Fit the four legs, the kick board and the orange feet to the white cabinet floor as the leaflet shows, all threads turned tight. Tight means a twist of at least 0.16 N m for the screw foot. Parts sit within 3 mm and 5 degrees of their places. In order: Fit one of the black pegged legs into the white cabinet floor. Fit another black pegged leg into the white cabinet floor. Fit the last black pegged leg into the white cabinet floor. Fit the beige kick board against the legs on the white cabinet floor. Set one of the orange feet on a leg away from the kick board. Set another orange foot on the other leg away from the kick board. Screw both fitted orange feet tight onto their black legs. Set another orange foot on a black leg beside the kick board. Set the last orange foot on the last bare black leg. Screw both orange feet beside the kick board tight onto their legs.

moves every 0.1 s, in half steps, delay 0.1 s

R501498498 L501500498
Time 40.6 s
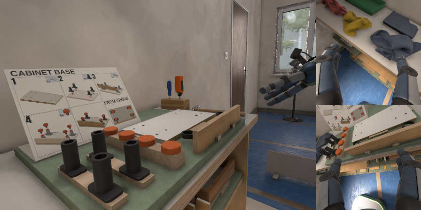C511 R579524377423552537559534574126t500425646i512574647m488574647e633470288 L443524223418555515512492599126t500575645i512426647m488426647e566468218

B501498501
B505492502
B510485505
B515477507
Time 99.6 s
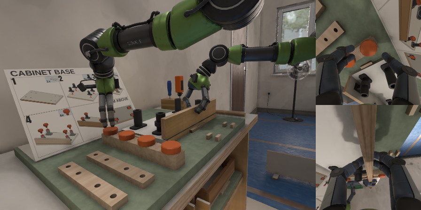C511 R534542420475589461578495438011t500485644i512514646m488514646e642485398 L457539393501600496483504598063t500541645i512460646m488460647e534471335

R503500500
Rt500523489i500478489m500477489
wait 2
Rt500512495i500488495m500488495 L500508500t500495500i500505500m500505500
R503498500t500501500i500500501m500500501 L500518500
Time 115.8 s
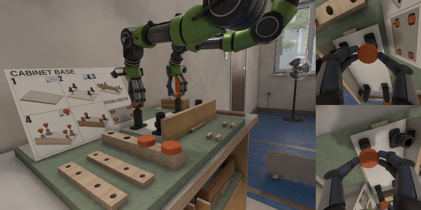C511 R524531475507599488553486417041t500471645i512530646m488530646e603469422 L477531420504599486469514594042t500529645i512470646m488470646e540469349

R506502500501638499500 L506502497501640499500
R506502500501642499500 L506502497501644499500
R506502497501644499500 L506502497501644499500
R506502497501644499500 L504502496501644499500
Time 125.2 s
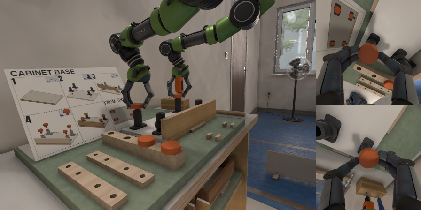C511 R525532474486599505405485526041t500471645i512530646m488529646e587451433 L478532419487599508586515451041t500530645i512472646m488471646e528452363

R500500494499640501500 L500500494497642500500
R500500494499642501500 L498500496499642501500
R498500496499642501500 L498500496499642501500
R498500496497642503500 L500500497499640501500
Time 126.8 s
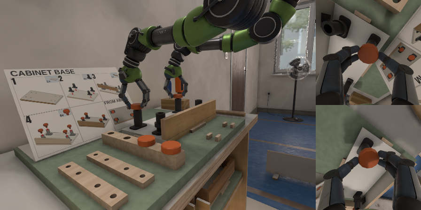C511 R524532474514599496597485481041t500471645i512530646m488529647e605469424 L477532419513599492411515543041t500530645i512472646m488471646e543470350

R500500503503532503500
R500500500
hold
hold
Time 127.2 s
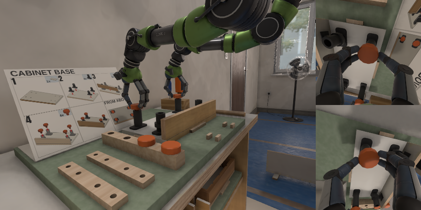C511 R524532475512599494592486462041t500471645i512530646m488529646e605470423 L477532419511599491421514560041t500530645i512472646m488471646e543470349

hold
R503500500500498500500t500508499i500493499m500493499 L503498500500498500500t500492498i500506499m500507499
R503498500500494500500t500499500i500499500m500499500 L501498499500494500500t500501500i500501500m500501500
R501498499500478500500t500499500i500502500m500502500 L501498499500480500500t500501500i500499500m500499500
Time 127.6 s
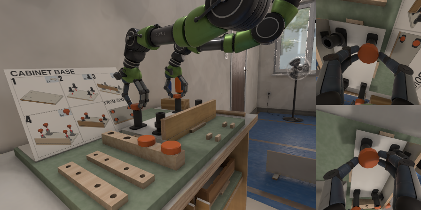C511 R524532475513599495592486463043t500470645i512530646m488529647e605470423 L477532419511599491420514559043t500531645i512472647m488471647e543470349

R501498499500458500500t500498500i500503500m500503500 L501498499500460500500t500502500i500497500m500497500
R503498497500424500500t500497500i500504500m500504500 L503498497500424500500t500503500i500496500m500496500
R501498496500394500500 L501496496500394500500t500503500i500496500
R501496496500374500500 L501496496500372500500
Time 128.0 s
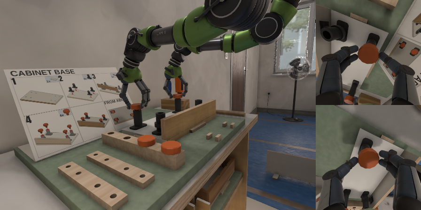C511 R524532474515599500599485497050t500466645i512534646m488533647e605469425 L477532419514599496405515529050t500534645i512468647m488467647e543469351

R501496496500364500500 L498496496500364503500
R503496494499360501500m500501500 L500498494500360503500i500498500m500499500
R501496496499358501500t500499500m500502500 L500496497499358501500
R501498496499358501500 L501498496499358501500t500501500m500499500
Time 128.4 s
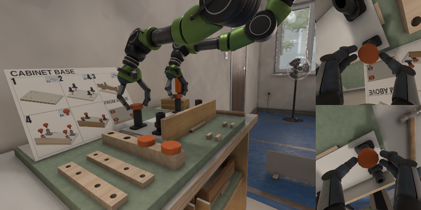C511 R524532474511599510573485566051t500466645i512534646m488534647e601465429 L477532419513599507412515455052t500535645i512466646m488466647e540465356

R501498496497358500500t500499500 L501496496499358501500m500499500
R504498496497360500500t500499500 L503498494497360500500
R504496496497360500500 L504496496497360500500
R507496495499360499500 L504496496497360500500
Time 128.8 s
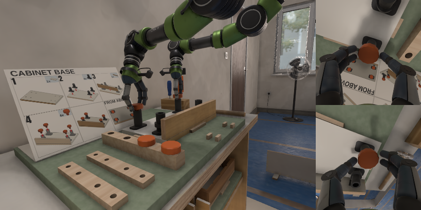C511 R524532474500599515505485599053t500465645i512534646m488535647e594458434 L477532419504599514470515406053t500536645i512465646m488466647e535458362

R506496497499360499500 L505496494497358500500
R506496497499358499500 L505496494499358499500
R506496497499358499500 L507496495499358499500
R506496497500358497500 L506496497499360499500
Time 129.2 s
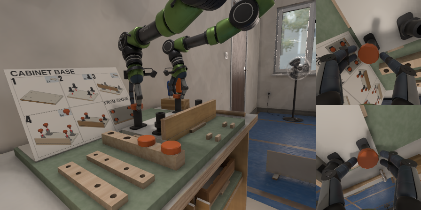C511 R524532475490599511433485573053t500465645i512534646m488535647e588452435 L477532419493599513546515412053t500536645i512465646m488465647e529452364

R506496497500360497500 L506496497500360500500
R506496497500360497500 L504496498500360500500
R506496500500360497500 L504496498501358499500
R506496500501358499500 L506498500501358499500
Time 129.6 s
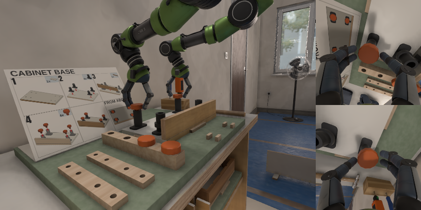C511 R524532475485599500401485505053t500465645i512534646m488535647e588453432 L477532419485599504594515470053t500536645i512465646m488465647e528453362

R504498501501358499500 L504498498501358499500
R504498501501358499500 L504498501501358499500
R503498500501358499500 L504496501501360499500
R503498500501358499500 L503498500501360499500
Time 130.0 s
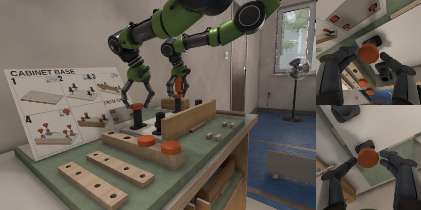C511 R524532475489599490427485433053t500465645i512534646m488535647e592460427 L477532419487599493587515546053t500536645i512465646m488465647e531460356

R501498501503360500500 L503498500503360500500
R500498500503360500500 L501498501503358500500
R500498500503360500500 L500498500503358500500
R500498500503358500500 L500498500503358500500
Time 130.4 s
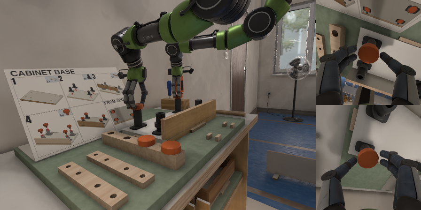C511 R524532475500599485496485401053t500465645i512534646m488535647e599466423 L477532419496599486529515595053t500536645i512465646m488465647e537466350

R500498500501362501500 L500498500501362501500
R500498500503376503500 L500498500501378501500
R499496501503398503500 L500498503503398503500
R501498501501434501500 L501498501503434503500
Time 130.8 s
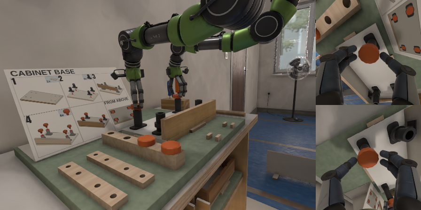C511 R524532475509599489562486423053t500465645i512534646m488535647e604469422 L477532419506599487460515591053t500536645i512465646m488465647e541470348

L501498501501464501500
hold
hold
R501498499500498500500
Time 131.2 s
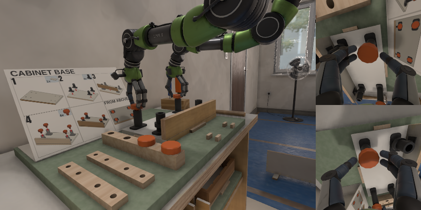C511 R524532475510599491573486433053t500465645i512534646m488535647e604470422 L477532420508599489446514583053t500536645i512465646m488465647e542470348

hold
hold
hold
R503498497500502500500t500505500i500495500m500495500 L503498497500502500500t500496501i500505500m500505500
R503498497500506500500 L503498497500506500500
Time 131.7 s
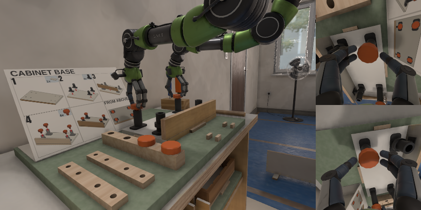C511 R524532475511599491573486433051t500465645i512534646m488534647e604470422 L477532420508599488447514583052t500535645i512466647m488466647e542470348

R503500497500508500500m500495500 L501498499500508500500t500495500i500505500m500505500
R501500499500514500500t500504500i500495500m500495500 L501498499500514500500t500495500i500505500m500505500
R501500499500530500500t500499500i500501500m500495500 L501498499500530500500t500499500i500505500m500505500
R503500500501552501500t500501500i500499500m500499500 L504500498500552500500t500497499i500502499m500502499
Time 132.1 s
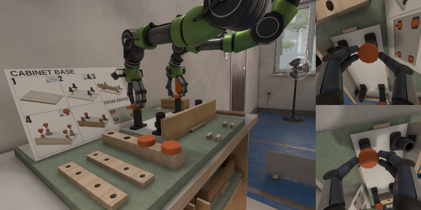C511 R524532475510599490567486427044t500469645i512530647m488529647e604470422 L477532419507599488453514587044t500532646i512471647m488471647e542470348

R504500498501582501500t500507499i500495499m500496499 L504500498500582500500t500490497i500506498m500506498
R504500501501610501500t500514497i500490498m500491498 L504500498500610500500t500483495i500510497m500510497
R504500501500628500500t500517495i500488497m500488497 L504500498500628500500t500483495i500512497m500512497
R506502500500636500500i500488497m500488497 L506500500501636499500i500513497
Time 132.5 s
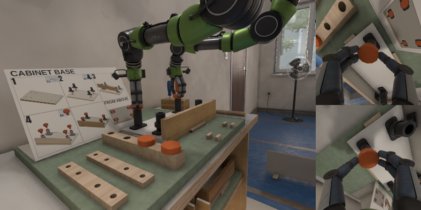C511 R524532475503599486521486403042t500471645i512530646m488529647e601468422 L477532419499599485504515599041t500529644i512471646m488471646e539468349

R506500500501640501500t500516496i500486497m500487497 L506500500501640499500m500513497
R506500497503640500500 L506500497501640499500
R504500498501642499500 L506500497501642499500t500485496
R506500497501640499500 L504500496501640499500
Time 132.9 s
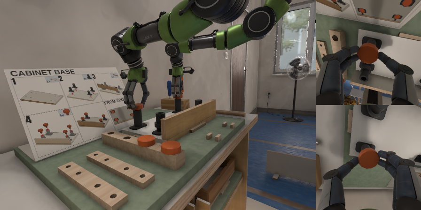C511 R524532475492599488447486416041t500471645i512529646m488529647e595463425 L478533419489599490572515567041t500529644i512471646m488471646e533463353

R506500497500640500500 L504500496500640497500
R506500497500640500500 L504498496500640497500
R504500496499640499500 L504498496500640497500
R504500496499640499500 L503498494499640499500
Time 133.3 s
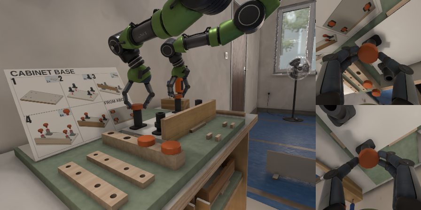C511 R524533475485599498404485478041t500471645i512529646m488529647e589455429 L478533419485599501599515497041t500529644i512471646m488472646e529456359

R503500494499640499500 L503498494499640499500
R503500494499640499500 L503498494499640499500
R503500494499642501500 L501498496499640499500
R501500496499642501500 L501498496499640499500
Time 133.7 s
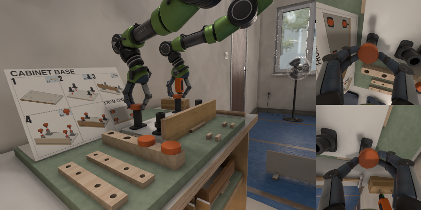C511 R524533474488599509416486552041t500471645i512529646m488529647e587451434 L477533419490599511568515428041t500529644i512471646m488472646e528452364

R501500496499642501500 L501498496497642500500
R500500497499640501500 L501500496497642500500
R498500496497640503500 L500500497497642500500
R499500499499642504500 L500498497499640501500
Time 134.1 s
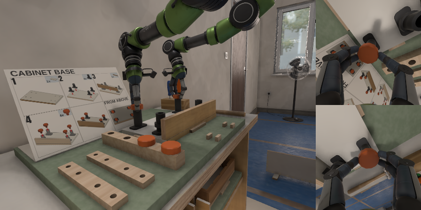C511 R524533474498599515477485596041t500471645i512529646m488529647e591454435 L477533419501599515497515401041t500529644i512471646m488472646e532455363

R499500499499642504500 L500500497499640501500
R499500499500642503500 L501498499499640501500
R499500499500642503500 L501498499499640501500
R497500500500642503500 L500500500500640503500
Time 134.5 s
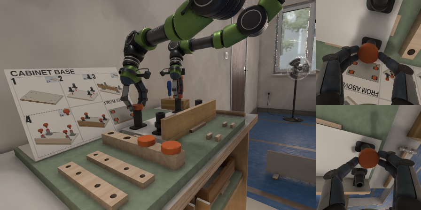C511 R524533474509599512551485584041t500471645i512529646m488528647e598462432 L477533419511599510429515432041t500529644i512471646m488472646e538462359

R499500501502642504500 L500500500500642503500
R497500503502642504500 L501500501500642503500
R499500504502642504500 L501500501501640501500
R499500504502638504500 L502500504501636501500
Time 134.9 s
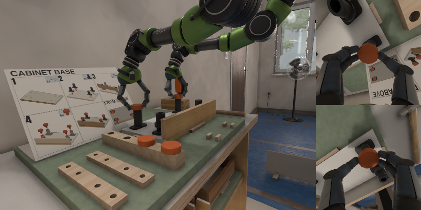C511 R524533474515599502596485523041t500471645i512529646m488528647e603467427 L477533419515599498401515503041t500529644i512471646m488471646e542468353

R500500503504620504500 L500500503504618501500
R499500501504594504500 L501500501504594501500
R499500501503560503500 L501500501503560500500
hold
